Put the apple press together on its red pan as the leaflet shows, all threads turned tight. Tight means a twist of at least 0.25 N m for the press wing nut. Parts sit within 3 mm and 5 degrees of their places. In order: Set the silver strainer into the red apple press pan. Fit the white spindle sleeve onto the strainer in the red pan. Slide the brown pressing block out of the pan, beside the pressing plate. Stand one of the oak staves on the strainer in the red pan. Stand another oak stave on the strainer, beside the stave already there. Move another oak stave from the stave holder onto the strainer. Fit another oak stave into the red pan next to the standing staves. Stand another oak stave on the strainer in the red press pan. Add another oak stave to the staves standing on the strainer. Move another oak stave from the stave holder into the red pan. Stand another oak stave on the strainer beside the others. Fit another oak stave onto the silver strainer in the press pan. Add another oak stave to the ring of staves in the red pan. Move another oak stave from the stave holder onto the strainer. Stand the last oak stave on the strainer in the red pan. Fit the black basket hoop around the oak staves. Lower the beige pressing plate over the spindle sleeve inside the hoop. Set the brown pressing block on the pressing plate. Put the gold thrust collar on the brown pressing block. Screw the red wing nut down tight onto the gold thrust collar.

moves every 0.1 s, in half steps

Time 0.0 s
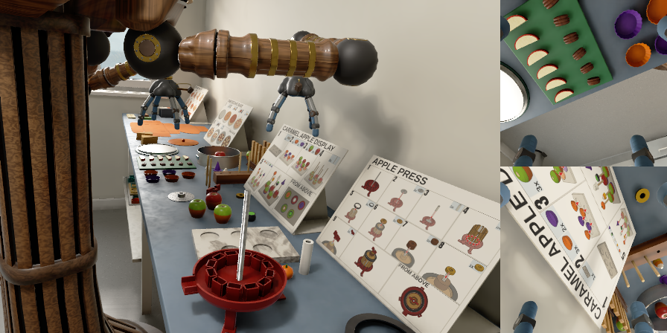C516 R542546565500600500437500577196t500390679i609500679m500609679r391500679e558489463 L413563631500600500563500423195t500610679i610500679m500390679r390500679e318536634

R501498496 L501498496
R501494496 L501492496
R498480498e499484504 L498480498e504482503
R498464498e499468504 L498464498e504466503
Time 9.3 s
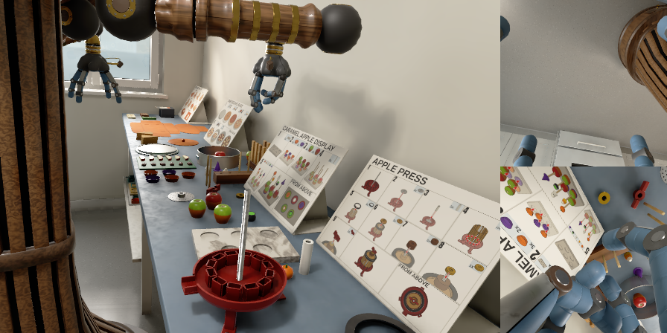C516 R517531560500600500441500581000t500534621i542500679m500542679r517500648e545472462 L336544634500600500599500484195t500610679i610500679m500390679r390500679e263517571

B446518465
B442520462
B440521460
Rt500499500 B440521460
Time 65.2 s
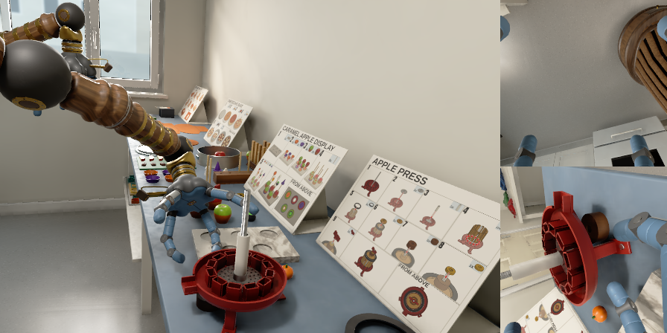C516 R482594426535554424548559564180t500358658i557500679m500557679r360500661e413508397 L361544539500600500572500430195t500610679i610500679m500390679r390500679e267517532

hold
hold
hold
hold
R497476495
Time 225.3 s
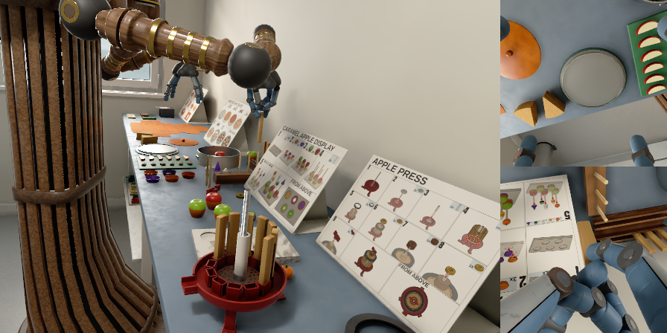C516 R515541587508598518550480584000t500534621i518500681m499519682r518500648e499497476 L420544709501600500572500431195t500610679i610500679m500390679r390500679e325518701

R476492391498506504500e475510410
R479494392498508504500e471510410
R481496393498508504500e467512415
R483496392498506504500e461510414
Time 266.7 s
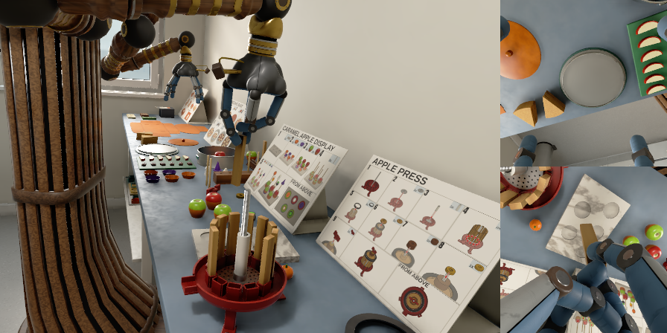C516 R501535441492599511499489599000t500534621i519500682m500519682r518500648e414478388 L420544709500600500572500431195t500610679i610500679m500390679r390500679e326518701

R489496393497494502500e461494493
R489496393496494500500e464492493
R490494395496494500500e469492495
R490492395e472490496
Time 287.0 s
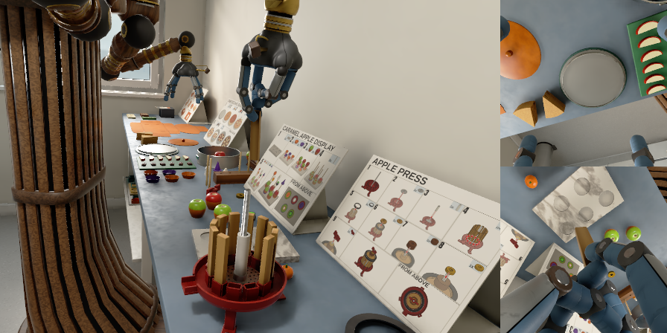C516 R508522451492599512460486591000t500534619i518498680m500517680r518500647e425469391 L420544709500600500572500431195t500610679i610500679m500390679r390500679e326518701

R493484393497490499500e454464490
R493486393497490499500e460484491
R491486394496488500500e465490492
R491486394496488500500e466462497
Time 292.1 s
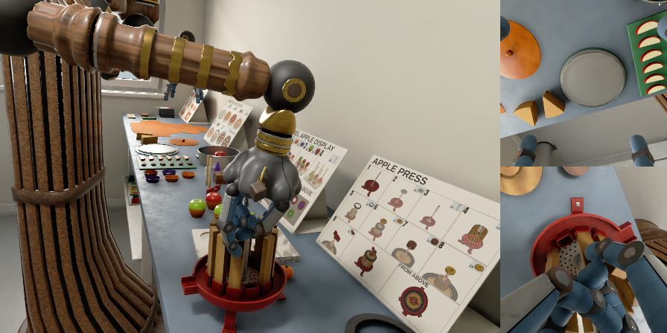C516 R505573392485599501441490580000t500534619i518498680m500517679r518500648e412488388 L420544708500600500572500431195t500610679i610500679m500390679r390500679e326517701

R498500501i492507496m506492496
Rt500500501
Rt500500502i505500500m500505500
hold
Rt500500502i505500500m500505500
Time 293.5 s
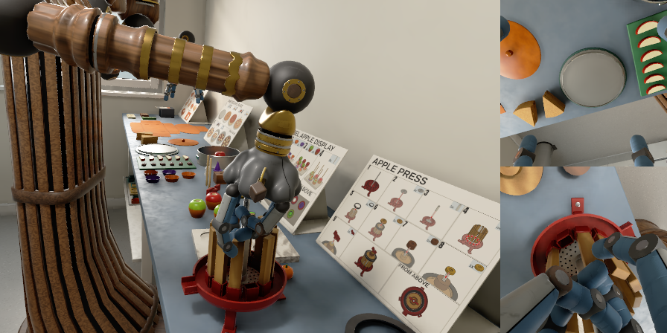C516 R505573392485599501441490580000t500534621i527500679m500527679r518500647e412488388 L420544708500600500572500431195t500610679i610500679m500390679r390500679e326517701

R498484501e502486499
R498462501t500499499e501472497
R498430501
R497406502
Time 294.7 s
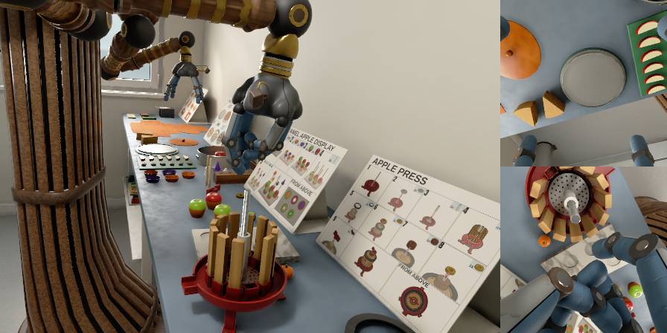C516 R506545422488599503451491587000t500534621i527500679m500527679r518500648e415472388 L420544708500600500572500431195t500610679i610500679m500390679r390500679e326518701

R500508611503512498500e532512507
R500510611503512498500t500500501e538514510
R502508610503514498500e544512511
R502508610503514498500t500500502e550510515
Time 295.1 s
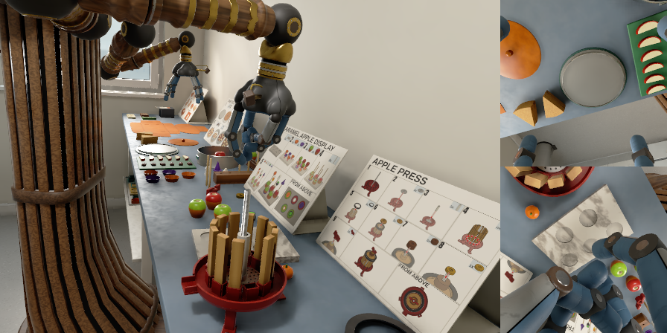C516 R506547446490599505460491591000t500534620i527500679m500527679r518500647e424474390 L420544709500600500572500431195t500610679i610500679m500390679r390500679e326517701

R501508608503512498500e552512518
R499508609503512498500e557514522
R501508608502512496500e562512526
R501508608502512496500t500499499e563510528
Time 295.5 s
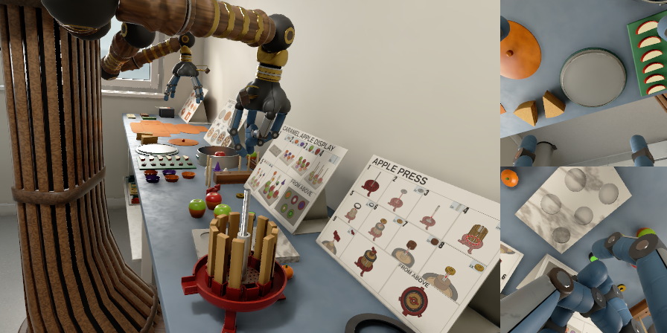C516 R507549470492599507469491595000t500535621i527500679m500527679r518500648e436476395 L420544709500600500572500431195t500610679i610500679m500390679r390500679e326518701

R501508608503514498500e565512532
R501508608503514498500e568514537
R501508608503512498500e572514544
R501508608503512498500t500500501e572514548
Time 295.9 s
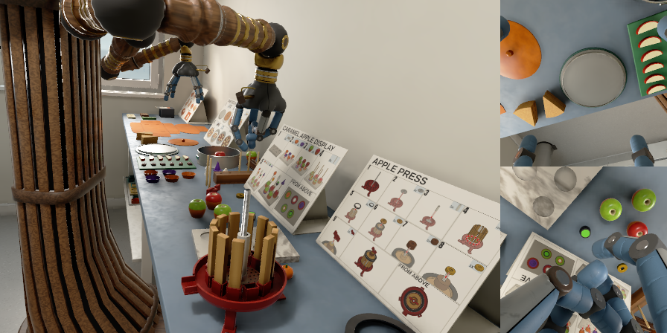C516 R508551495494599509478490597000t500534619i527500679m500527679r518500648e452478403 L420544709500600500572500431195t500610679i610500679m500390679r390500679e326517701

R500508607502512496500t500500502e574510556
R500508607502512496500e571510558
R500508607502512496500t500500502e572514564 Le502500503
R501506608502514496500e573512573
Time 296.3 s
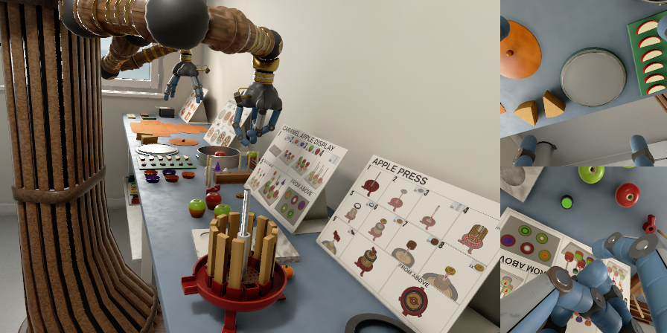C516 R509553519497599510488490599000t500534621i527500679m500527679r518500648e468480417 L420544709500600500572500431195t500610679i610500679m500390679r390500679e325517701

R500508607503514498500t500500499e569514578
R502504606502512496500e566508582
R499510605502512496500e562510582
R500508607502512496500t500500501e559508588
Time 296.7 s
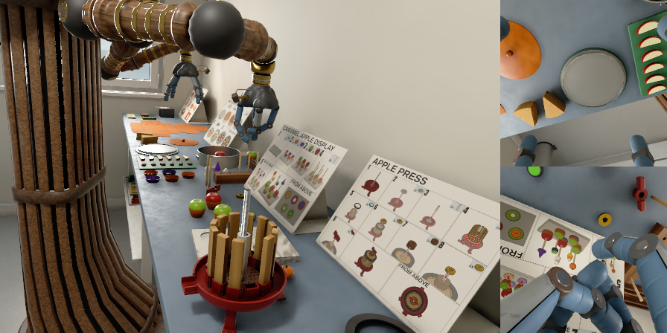C516 R509555540499599510496490599000t500534619i527500679m500527679r518500648e483482435 L420545709500600500572500431195t500610679i610500679m500390679r390500679e325518701

R500506607503512498500e552510590
R502508606503512498500t500500502e547514593
R502508606502514496500e543512593
R500506607502514496500e539506598
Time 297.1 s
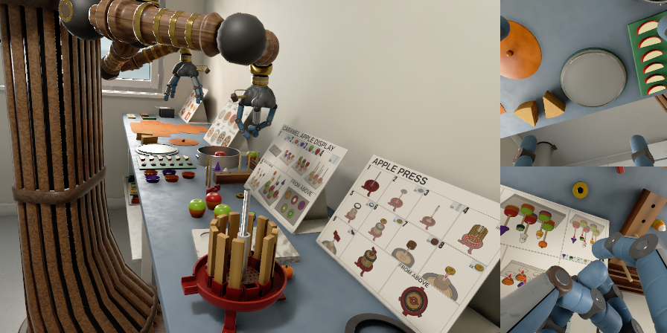C516 R510556564502599511506489599000t500534621i527500679m500527679r518500647e495484456 L420544709500600500572500431195t500610679i610500679m500390679r390500679e325517701

R502506606502512496500e532510599
R506508605502512496500t500499499e527508602
R514512603502514496500e521510603
R524512600504514495500e516508602
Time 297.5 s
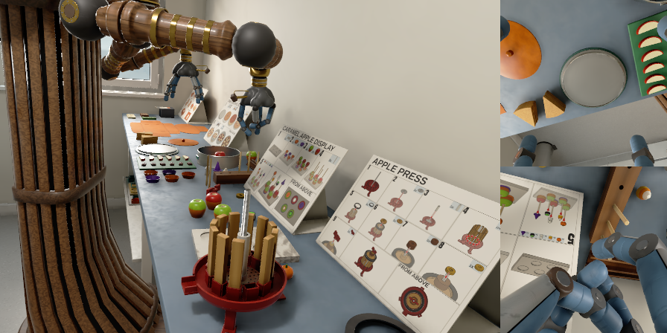C516 R512559591505599511517488598000t500534619i527500679m500527679r518500648e501485479 L420544709500600500572500431195t500610679i610500679m500390679r390500679e325517701

R535516595504514495500
R547520588501514495500t500500501
R562522578501514495500t500500502
R573524566501514495500e495512579
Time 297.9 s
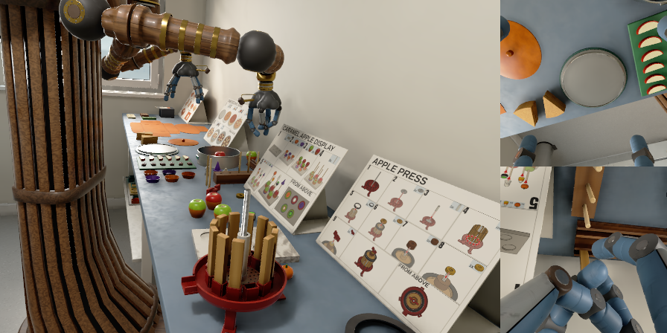C516 R523563612508599511528487595000t500534620i527500679m500527679r518500647e502488500 L420544709500600500572500431195t500610679i610500679m500390679r390500679e325517701

R586526552501514495500e493506571
R589526541501514495500t500500501e490510566
R575522526502510496500t500500499e491510552
R555514514502506496500
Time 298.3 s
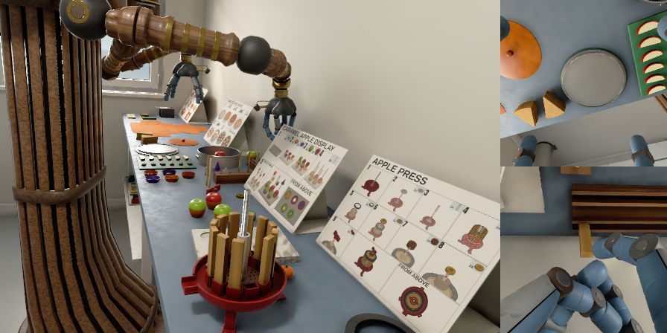C516 R539569622510599510536487592000t500534621i527500679m500527679r518500648e500490516 L420544709500600500572500431195t500610679i610500679m500390679r390500679e325517701

R531506501501504495500
Rt500500501
R500498493
Rt500500502
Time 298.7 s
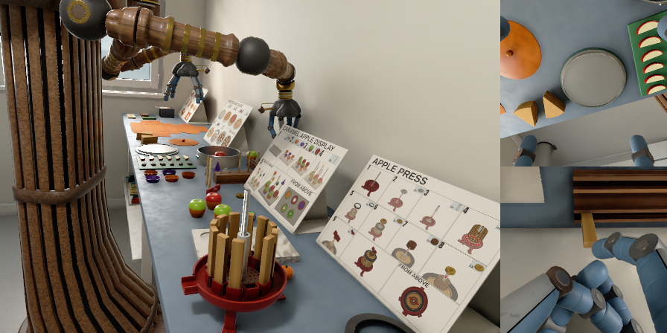C516 R544570623512599510538486591000t500534620i527500679m500527679r518500647e500490517 L420544709500600500572500431195t500610679i610500679m500390679r390500679e325517701

hold
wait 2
R498498497t500499499
hold
R498498497
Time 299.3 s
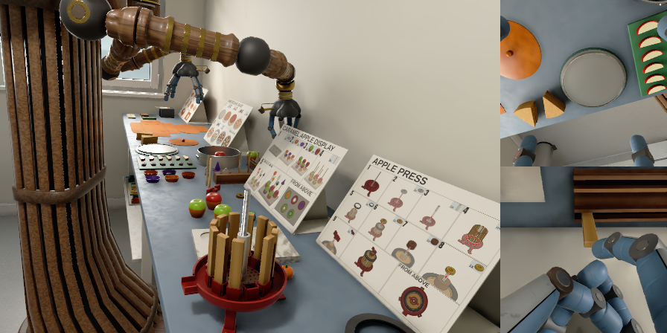C516 R545570623513599510538486591000t500534619i527500679m500527679r518500648e500490517 L420544709500600500572500431195t500610679i610500679m500390679r390500679e325517701

hold
Rt500500501
R499504498t500500502
R502516499
R503530501t500500502
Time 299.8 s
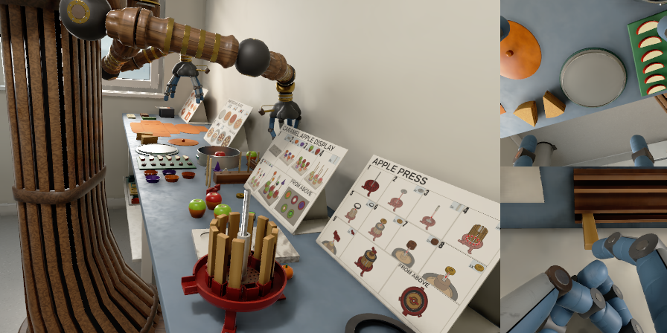C516 R545573623512599510538486592000t500534621i527500679m500527679r518500647e500491518 L420544709500600500572500431195t500610679i610500679m500390679r390500679e325517701

R504542500
R504546500t500500499
R502540499
R499530498e494512510
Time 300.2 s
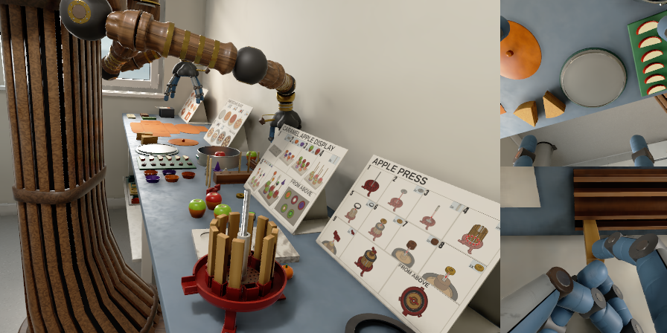C516 R546583623512599510538486591000t500534619i527500679m500527679r518500648e499497520 L420544709500600500572500431195t500610679i610500679m500390679r390500679e325517701

R496522498t500500501
R499510498
R498504497t500500502
hold
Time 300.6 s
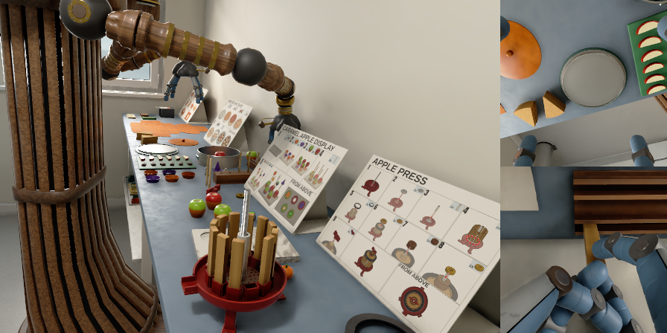C516 R546585623512599510538486591000t500534621i527500679m500527679r518500647e498498520 L420544709500600500572500431195t500610679i610500679m500390679r390500679e325517701

hold
hold
R497496499t500499499
hold
R497496499
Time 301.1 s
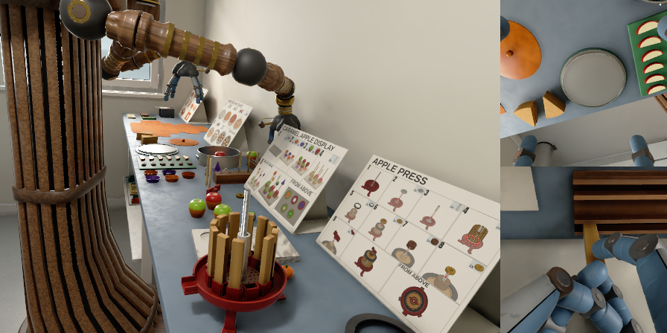C516 R546585623513599510538486591000t500534619i527500679m500527679r518500648e498498520 L420544709500600500572500431195t500610679i610500679m500390679r390500679e325517701

hold
R496496498t500500501
Rt500500502
hold
Ri495500500m500495500
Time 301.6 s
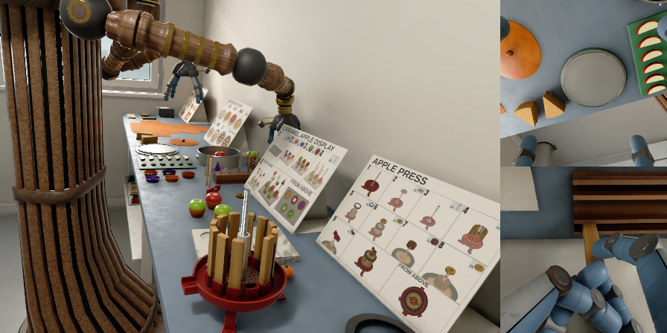C516 R546585623513599510538486591000t500534621i527500679m500527679r518500647e498498520 L420544709500600500572500431195t500610679i610500679m500390679r390500679e325517701

Rt500500501
Rt500500499i495500500m500495500
Ri495500500m500495500
Ri495500500m500495500
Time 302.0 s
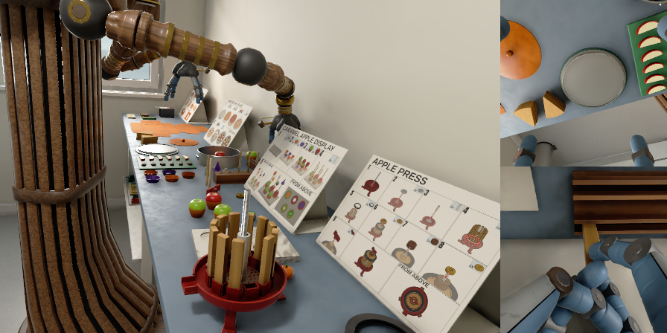C516 R546585623513599510538486591000t500534619i521500679m499521680r518500648e498498520 L420544709500600500572500431195t500610679i610500679m500390679r390500679e325517701

Rt500500501i495500500m500495500
Ri495501500m501495500
Rt500500502i495502499m503495499
Ri495503499m504494499
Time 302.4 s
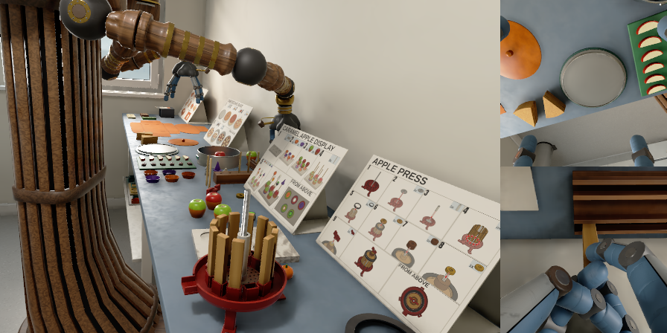C516 R546585623513599511538485591000t500534621i518499680m498519681r518500647e498498520 L420544709500600500572500431195t500610679i610500679m500390679r390500679e325517701

Ri494503499m506493497
Ri494504499m507491497
Rt500500499i493505497m508489494
hold
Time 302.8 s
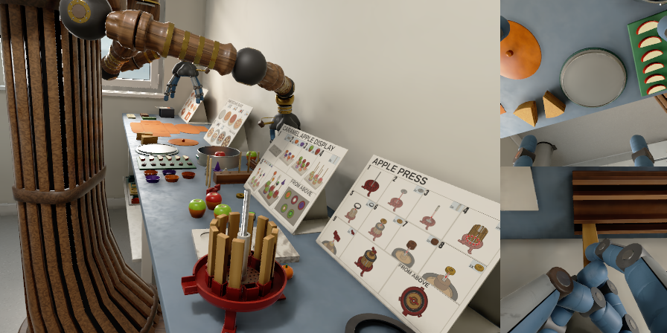C516 R546585623512599511538485591000t500534620i517499681m499519681r518500648e498498520 L420544709500600500572500431195t500610679i610500679m500390679r390500679e325517701

R499498498
R499486498i497502498m501495497
R498468497t500500501i496503497m501492496
R495442496i495505497m502490495
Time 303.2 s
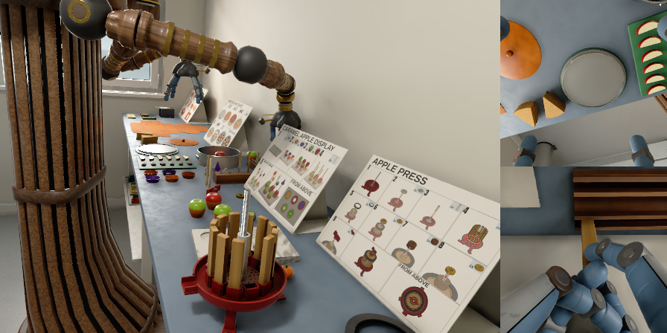C516 R546580623513599510538485591000t500534620i517498680m498518680r518500647e499496520 L420544709500600500572500431195t500610679i610500679m500390679r390500679e325517701

R491420496i494507496m504489494e509458495
R490402494t500500501i491508495m506489494e509448492
R485396490i489508494m508489494e508446486
R473400481501496502500e509450476
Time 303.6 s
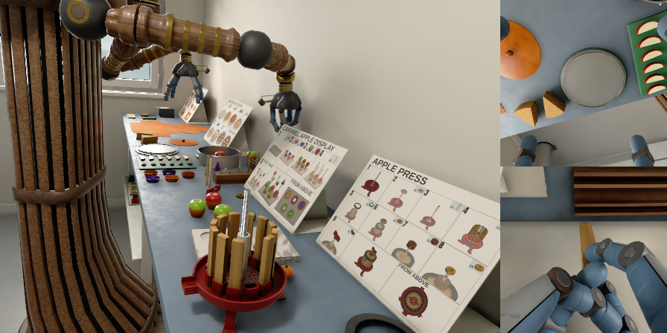C516 R544562622513599511538485591000t500534621i517498680m498517679r518500648e501486516 L420544709500600500572500431195t500610679i610500679m500390679r390500679e325517701

R459408469499492503500e508454463
R441428451499488503500
R428446440499484503500
R426460430497480502500
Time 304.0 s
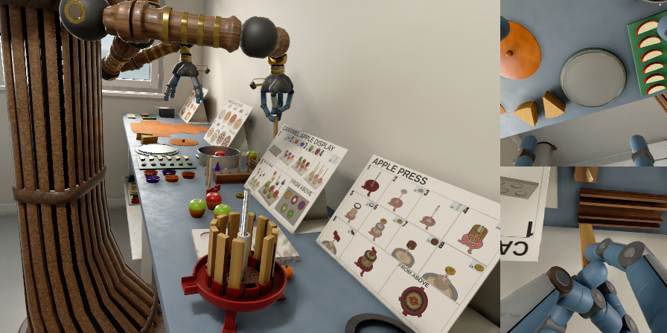C516 R532546613512599512530485594000t500534621i517498680m498517679r518500648e503478502 L420544709500600500572500431195t500610679i610500679m500390679r390500679e325517701

R430468420497480502500e500482426
R441474412498480504500e496486414
R452476403498478504500e492490412
R465480397498478504500e488494408
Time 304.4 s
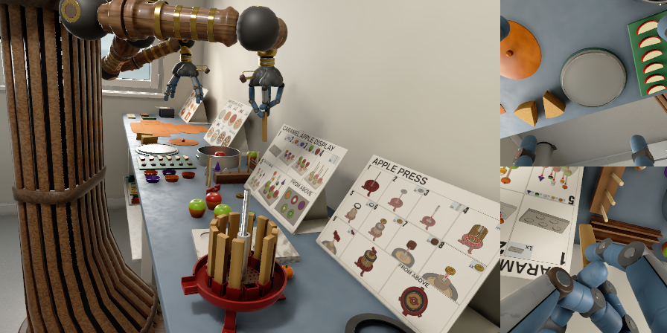C516 R519539592510599513512486598000t500534621i517498680m498517679r518500648e502475482 L420544709500600500572500431195t500610679i610500679m500390679r390500679e325517701

R475480394498478504500e483498408
R483482392498478504500e476498407
R486484390498480504500e472498408
R491486389497480502500e466498406
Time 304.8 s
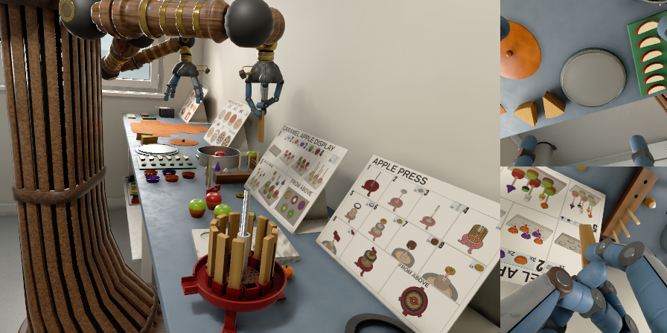C516 R516536569507599513497488599000t500534620i517498680m498517679r518500648e496474459 L420544709500600500572500431195t500610679i610500679m500390679r390500679e325517701

R495486389497480502500e462498411
R496486391497480502500e457500411
R496486391497480502500e453500416
R495486389497480502500e449500416
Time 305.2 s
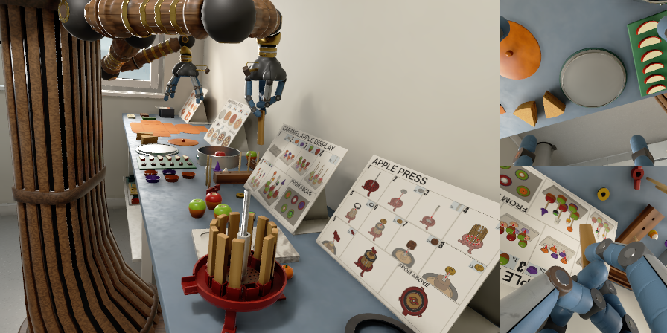C516 R515533545505599512482489598000t500534621i517498680m498517679r518500647e487474439 L420545709501600500572500431195t500610679i610500679m500390679r390500679e325518701

R498486390497480502500e445500418
R498486390497480502500e441496423
R495488389498480501500e439502427
R496486391498480501500e435500432
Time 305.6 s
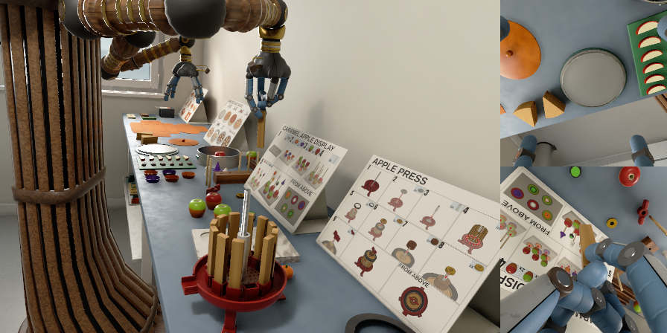C516 R515530524503599511469490594000t500534621i517498680m498517679r518500648e473474421 L420544709501600500572500431195t500610679i610500679m500390679r390500679e325517701

R496484391496480500500
R496486391496480500500
R496486391498480501500
R496486391498482501500e434500451
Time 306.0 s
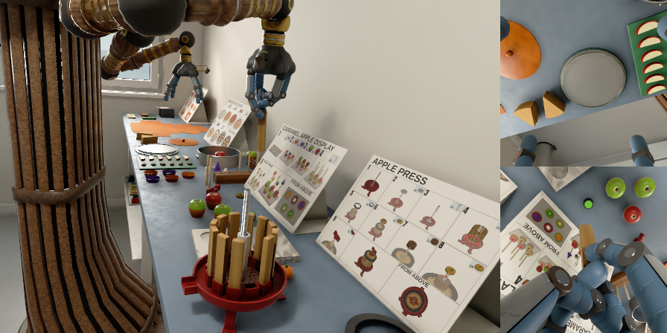C516 R514527500501599510454491588000t500534620i517498680m498517679r518500647e457476407 L420544709501600500572500431195t500610679i610500679m500390679r390500679e325517701

R496486391496482500500e435490457
R495484392496480500500e436494461
R496484394497480499500e438500465
R497486393497480499500e442498472
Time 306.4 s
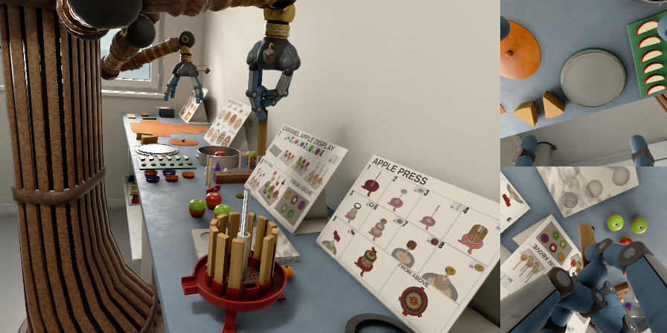C516 R514524474499600509440493580000t500534621i517498680m498517679r518500648e442475398 L420544709500600500572500431195t500610679i610500679m500390679r390500679e325517701

R497486393497480502500e439472471
R496486394497482502500e442454476
R496486394497482499500e444468479
R496486394497480499500e450490483
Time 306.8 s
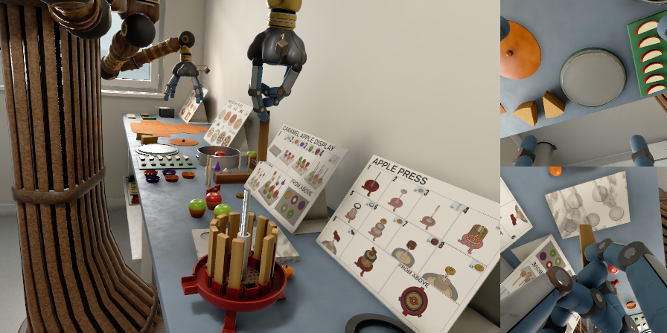C516 R513521450498600507429493570000t500534620i517498680m498517679r518500647e429469392 L420544709500600500572500431195t500610679i610500679m500390679r390500679e325517701

R496486394497480499500e458490488
R496484394497480499500e454460490
R496484394497480499500e458458492
R496484394496482500500e468480493
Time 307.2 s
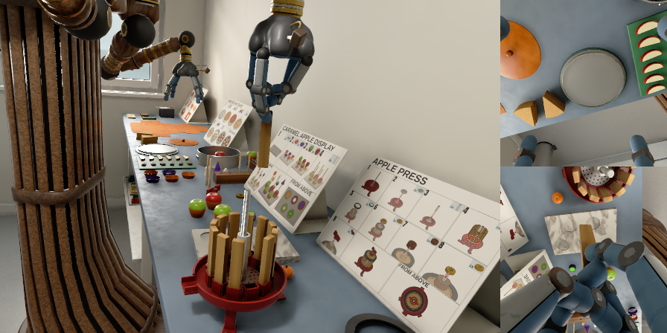C516 R513518429497600506420494559000t500534621i517498680m498517679r518500648e418464389 L420544708500600500572500431195t500610679i610500679m500390679r390500679e326517701

R497486395495482499500e474492495
R497486395496480498500e479494496
R497492395497480499500e482498497
R496514403497482499500e486508496
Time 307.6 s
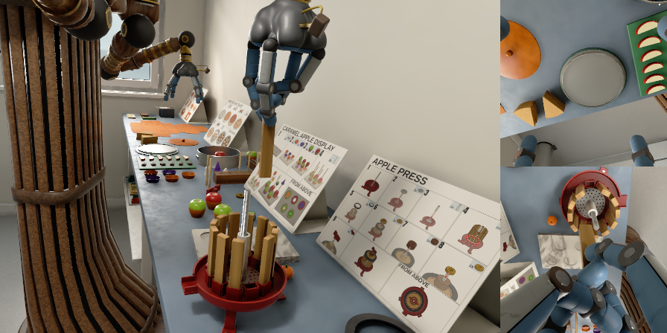C516 R512516403496600504411495545000t500534620i517498680m498517679r518500648e413463388 L420544708500600500572500431195t500610679i610500679m500390679r390500679e326517701

R495542417496484500500
R497572451
R498590485497498499500
R498582501e494544497
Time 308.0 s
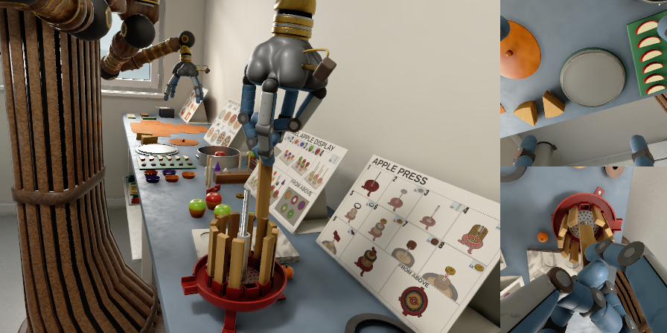C516 R512533393496600503409495540000t500534621i517498680m498517679r518500648e412471387 L420544708500600500572500431195t500610679i610500679m500390679r390500679e326517701

R498558504e499528498
R498528504e499514498
hold
hold
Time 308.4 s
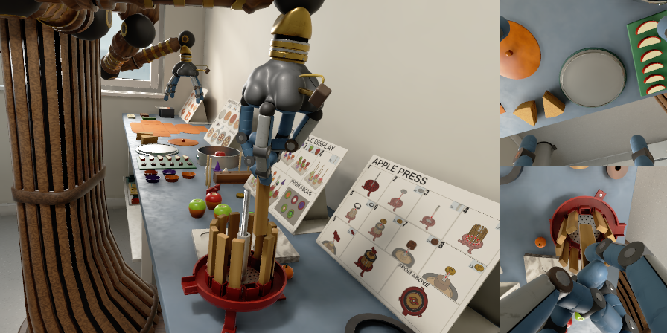C516 R512539394496600502409495540000t500534620i517498680m498517679r518500648e411475387 L420544708500600500572500431195t500610679i610500679m500390679r390500679e326517701

hold
hold
hold
R499500503
hold
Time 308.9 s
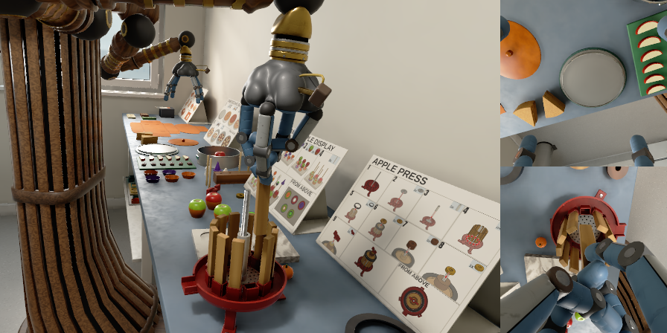C516 R512539394496600502409495540000t500534621i517498680m498517679r518500648e411475387 L420544708500600500572500431195t500610679i610500679m500390679r390500679e326517701

hold
hold
R498504501499496503500
R498512504497494506500
R498528504497494506500
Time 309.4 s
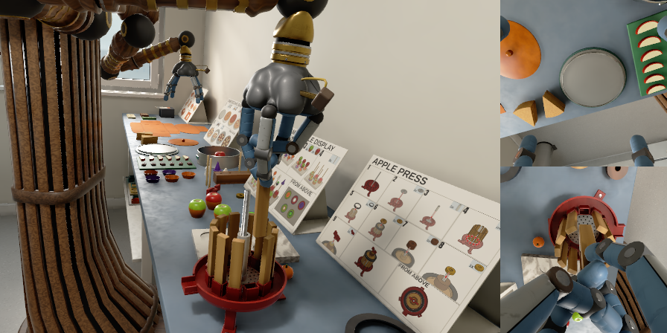C516 R512540394494600501408494538000t500534620i517498680m498517679r518500648e413475387 L420544708500600500572500431195t500610679i610500679m500390679r390500679e326517701

R499542503497496506500
R499554503e511522503
R497560502e501528502
R496562500e501534502
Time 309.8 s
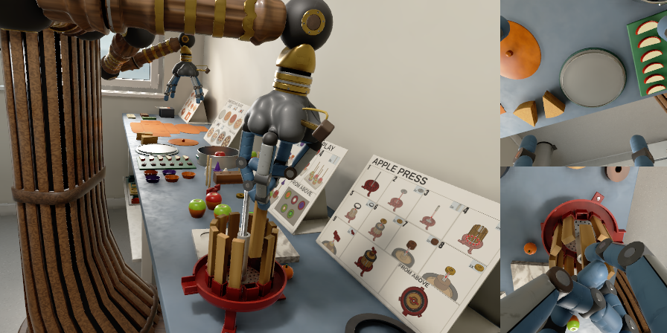C516 R512550394490600500407491537000t500534620i517498680m498517679r518500647e415480388 L420544708500600500572500431195t500610679i610500679m500390679r390500679e326517701

R496560500e501530502
R498548501
R498532501
R498516501
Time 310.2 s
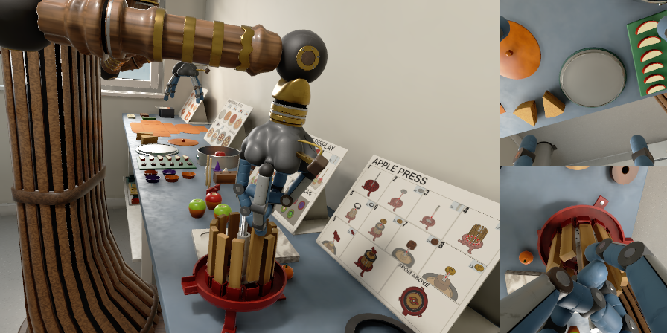C516 R512563394490600500407491537000t500534620i517498680m498517679r518500648e415486388 L420544708500600500572500431195t500610679i610500679m500390679r390500679e326517701

hold
hold
hold
R497504502
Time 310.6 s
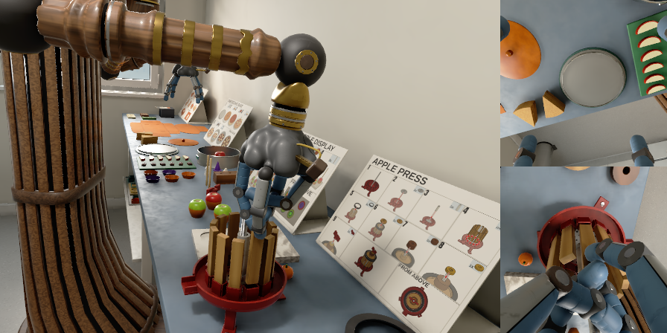C516 R512564394491600500407491537000t500534620i517498680m498517679r518500647e415487388 L420544708500600500572500431195t500610679i610500679m500390679r390500679e326517701

R497510502501500497500
R497514502
R497514502
hold
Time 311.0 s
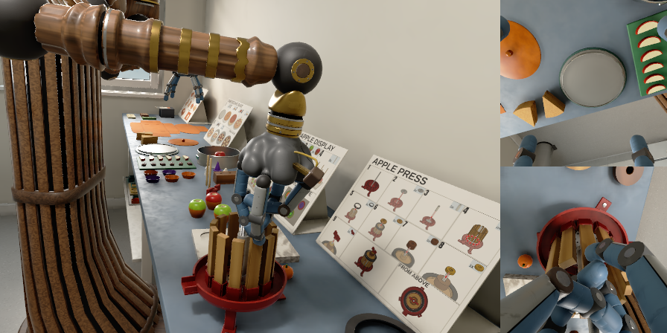C516 R512567394492600500407492537000t500534621i517498680m498517679r518500648e414489388 L420544708500600500572500431195t500610679i610500679m500390679r390500679e326517701

R498500501
hold
hold
R497508499
R497520499
